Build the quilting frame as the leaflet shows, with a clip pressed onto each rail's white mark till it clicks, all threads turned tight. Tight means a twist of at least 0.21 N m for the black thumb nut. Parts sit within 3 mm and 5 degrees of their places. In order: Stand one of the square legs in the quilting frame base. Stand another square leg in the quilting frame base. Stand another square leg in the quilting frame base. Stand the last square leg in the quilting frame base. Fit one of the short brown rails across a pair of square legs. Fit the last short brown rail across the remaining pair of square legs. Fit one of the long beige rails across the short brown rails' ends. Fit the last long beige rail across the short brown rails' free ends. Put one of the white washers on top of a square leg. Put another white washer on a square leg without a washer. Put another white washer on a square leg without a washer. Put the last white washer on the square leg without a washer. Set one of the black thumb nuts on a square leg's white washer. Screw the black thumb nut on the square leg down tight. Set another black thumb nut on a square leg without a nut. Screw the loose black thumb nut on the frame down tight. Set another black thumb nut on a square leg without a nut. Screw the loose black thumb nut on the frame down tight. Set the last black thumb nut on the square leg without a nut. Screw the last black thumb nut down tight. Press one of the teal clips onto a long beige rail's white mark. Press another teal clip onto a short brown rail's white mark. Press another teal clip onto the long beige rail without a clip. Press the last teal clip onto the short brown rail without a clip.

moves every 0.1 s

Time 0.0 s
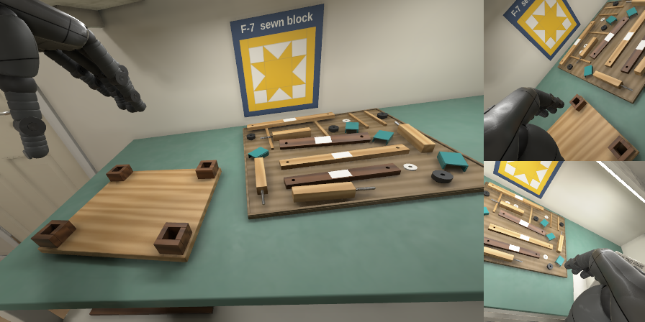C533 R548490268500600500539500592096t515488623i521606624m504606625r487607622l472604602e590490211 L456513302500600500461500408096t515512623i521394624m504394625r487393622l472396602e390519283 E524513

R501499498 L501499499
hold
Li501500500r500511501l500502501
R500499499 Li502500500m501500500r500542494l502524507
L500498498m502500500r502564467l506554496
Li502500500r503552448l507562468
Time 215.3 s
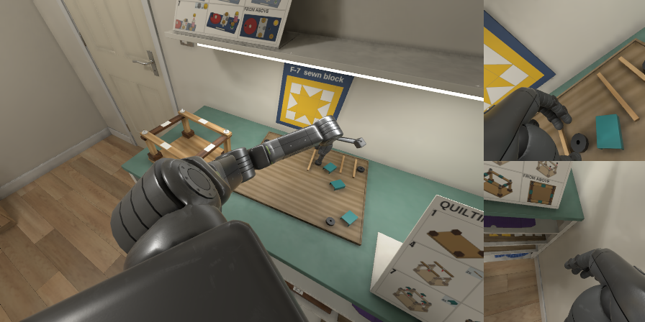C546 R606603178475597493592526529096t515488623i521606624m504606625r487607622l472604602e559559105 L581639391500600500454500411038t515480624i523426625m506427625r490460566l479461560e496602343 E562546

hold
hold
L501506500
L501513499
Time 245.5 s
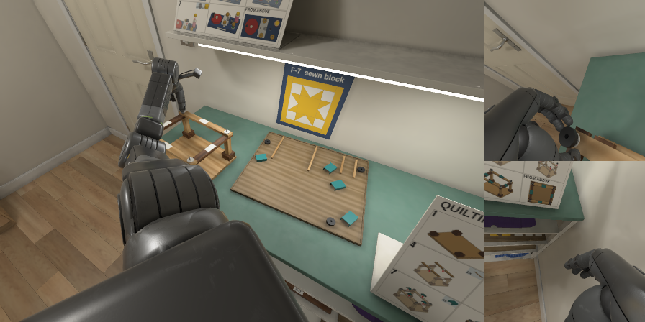C546 R607603178476597492592525529096t515488623i521606624m504606625r487607622l472604602e560559105 L437611439500600500525500403031t516476624i524430626m507430626r490460561l478461555e437587342 E562546

L502498501500446500500r500499503l500500503
L502498501500446500500t499501500r500500502
L501499500500451500500r500500502l500500502
L500498500500462501500r500500502e518474520
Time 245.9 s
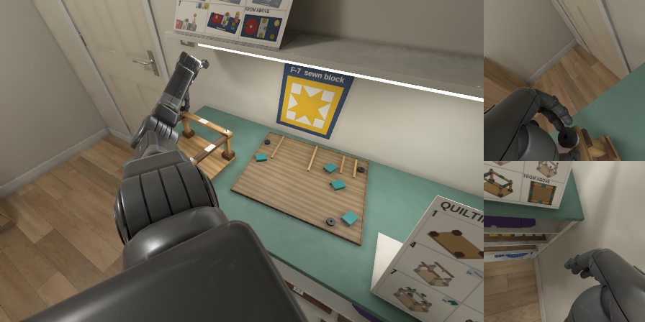C546 R607603178476597492592526529096t515488623i521606624m504606625r487607622l472604602e559559105 L437611439500600500587500451032t515477624i524429625m507430626r490459565l478461558e444581349 E562546

L500498499500472501500
L501498499500476500500l501500501
L502498499500478500500
L501498499500484500500e515484510
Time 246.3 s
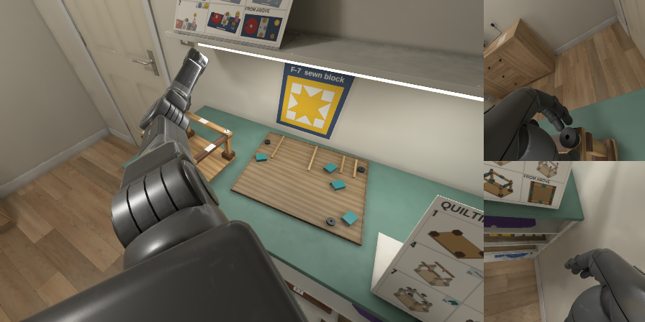C546 R607602178476597492592525529096t515488623i521606624m504606625r487607622l472604602e559559105 L437610439500600500598500479032t515477624i524429625m507430626r490459566l479461559e452572355 E562546

hold
hold
hold
hold
hold
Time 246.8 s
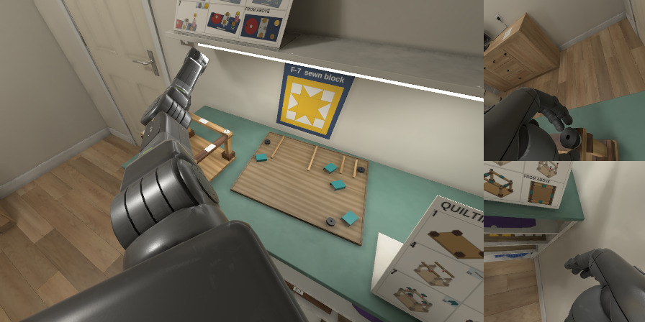C546 R607602178476597492592525529096t515488623i521606624m504606625r487607622l472604602e559559105 L436611439500600500599500485032t515477624i524429625m507430626r490459566l479461560e453570356 E562546

L502499500
hold
L502499500
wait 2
Lt500499500i500501500m500502499
L502499500500501500500t500496500i500504500m500506499
